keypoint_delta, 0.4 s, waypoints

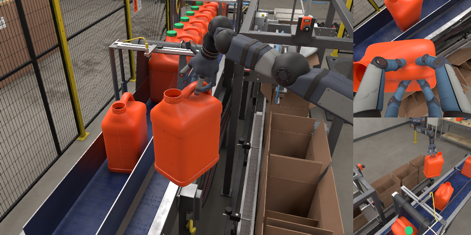R 61 526 1005, -27 93 26, 96 29 -4, 37, tips 0 -29 145, 26 -6 145, -2 24 144, -21 9 145. Base. Camera 1538, 0 55 84, 100 1 0

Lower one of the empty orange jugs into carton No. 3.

R500499501514503498485495499t498524487i468524480m519469478r535473474 B501531453
